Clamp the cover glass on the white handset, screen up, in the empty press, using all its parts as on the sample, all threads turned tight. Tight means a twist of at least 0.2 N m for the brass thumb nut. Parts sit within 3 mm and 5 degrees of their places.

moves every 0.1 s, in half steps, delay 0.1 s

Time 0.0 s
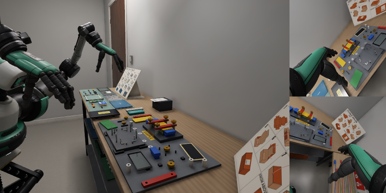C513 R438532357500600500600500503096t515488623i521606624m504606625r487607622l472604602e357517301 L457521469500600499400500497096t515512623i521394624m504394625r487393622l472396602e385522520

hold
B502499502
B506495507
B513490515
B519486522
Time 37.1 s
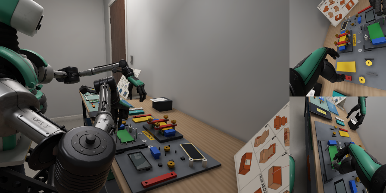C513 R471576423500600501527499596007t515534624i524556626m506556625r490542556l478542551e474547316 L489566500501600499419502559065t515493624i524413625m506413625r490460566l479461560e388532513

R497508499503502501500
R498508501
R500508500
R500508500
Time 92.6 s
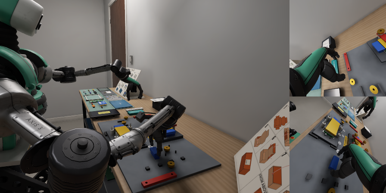C513 R511593403500600500470500595036t515511624i515581625m507544574r490540566l479539560e473547314 L486566507502600500417501444062t515492624i524415625m506415625r490460566l479461560e382532515

R500512500t500504500i500495500
Rt500504500i500495500
Ri500495500
Rt500502500i500498500
Rt501508499i501493499m500500498r500500498l500500498
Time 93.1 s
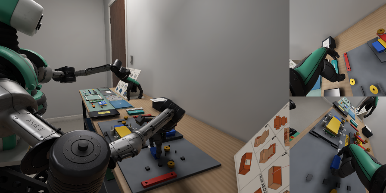C513 R511594403500600500470500595030t515514625i515576625m507544573r490540565l479539559e472548314 L486566507502600500417501444062t515492624i524415625m506415625r490460566l479461560e382532515

Rt501514498i501488498m500500497r500500497
Rt501514498i501487498m500500497l501500497
Rt500515498i501485498m500500497r500500497
Rm500500497r500500497l501501497
Rm500500497 Lt500502500i499496500m500505498
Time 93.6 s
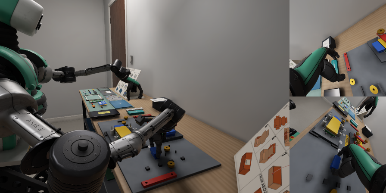C513 R511594403500600500470500595029t515516624i515575625m507544569r490540562l479539556e472548314 L486566507502600500417501444062t515492624i524415625m506415625r490460566l479461560e382532515

Rt501515498m500500497r500500497l500500498 Lt500508501i497490501m499519490
Ri502485497m500500497l500500498 Lt499515500i494484500m499537470
Rm500500497r500501497l500500498 Lt500517498i494485498m500534456
Lt500512498i495490498m501520462
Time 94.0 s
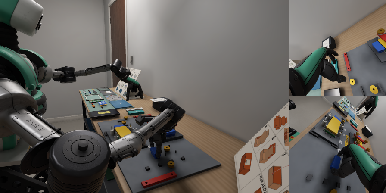C513 R511594403500600500470500595029t515515624i515575625m507544565r491540558l479540553e472548314 L486566507502600500417501444066t515506625i518398625m505451596r490460566l479461560e382532515

Rm500501498l500501498
Rm500501498r499501499 Li498497499m500501493
hold
hold
R498496501r500501499l500501500 Li500504501
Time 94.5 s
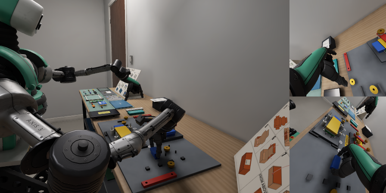C513 R511594403500600500470500595029t515515624i515575625m507545563r490541557l478541551e472548314 L486566507502600500417501444072t515512623i515394624m506457575r490460566l479461560e382532515

R493478504500506500500 Lt500495501i500511502
R486462508500516500500 Lt500489501i500513501
R478464513500534500500 Lt500487501i500514495
R469476518500550500500 Lt500489499i500512490
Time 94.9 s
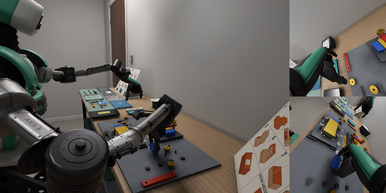C513 R509589404500600500482500598029t515515624i515575625m507545563r490542556l478542551e472546311 L486566507502600500417501444054t515502624i515410624m506457575r490460566l479461560e382532515

R464484518500558500500 Lt500490493i501512483
R463486519500560500500 Lt500488485i501511487
R464490521500560500500 Lt500489484i501510493
R464490521500560500500 Lt501490489i501509499
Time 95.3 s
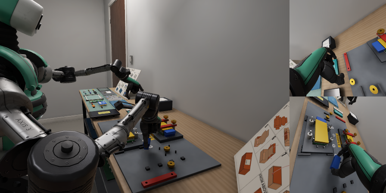C513 R502586409501600499524501597029t515515624i515575625m507545563r490542556l478542551e470545306 L486566507502600500417501444031t516487611i516425608m506457575r490460566l479461560e382532515

R464490521500560500500 Lt501489495i500505500
R464490521502560499500 Lt500499500i500501500
R466490522502560499500 Lt500497499i501505499m500500498r500500499l500500499
R466492522500560500500 Li500501500m501500500r499500500l500500499
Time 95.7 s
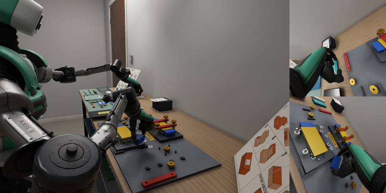C513 R494584413501600499563500578029t515515624i515575625m507545563r490542556l478542551e470549310 L486566507502600500417501444022t516480607i517430608m506457574r490460566l479461560e382532515

R465494520500560500500 Lt501496499r500500501l500501500
R465498520500558500500e515526565 Lt501499500i500499500m500500501r500500501l500500501
R469506518500548500500 Lt500497500i500503499m500500499r500500499l500500499
R475516517500534500500 Lt500499500i500499500m499500500r500500499l500499500
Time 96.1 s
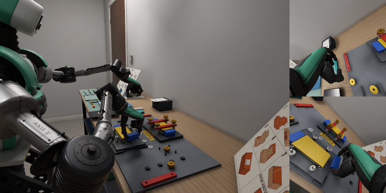C513 R487583417501600500589499547029t515515624i515575625m507545563r490542556l478542551e473554322 L486566507502600500417501444017t517477606i517432607m506457574r490460566l479461560e382532515

R484514509500518500500 Lt500498500i500499500
Lr500500501
R499500498498502501500
hold
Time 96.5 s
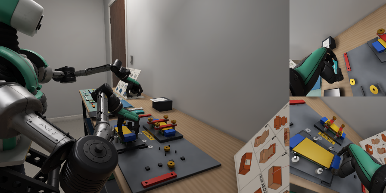C513 R485585419501600499592499539029t515515624i515575625m507545563r490542556l478542551e473557326 L486566507502600500417501444016t517475606i517431608m506457574r490460566l478460560e382532515

hold
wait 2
R500502500
R500506500499498498500
R500508500
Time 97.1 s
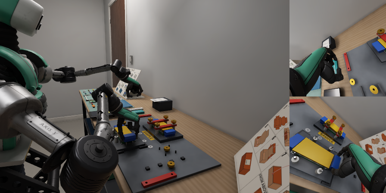C513 R485585419501600499592499539029t515515624i515575625m507545563r490542556l478542551e473557326 L486566507502600500417501444016t517475606i517431608m506457574r490460566l478460560e382532515

R500508500499498498500
R500510500
R500510500
R500510500
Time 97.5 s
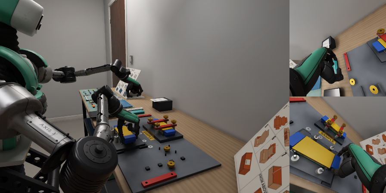C513 R485587419502600498592499540030t515515624i515575625m507545563r490542556l478542551e472557326 L486566507502600500417501444016t517475606i517431608m506457574r490460566l478460560e382532515

R500510500
R500510500t501508499i501493499
R500506500t500499500i500499500
Ri500501500
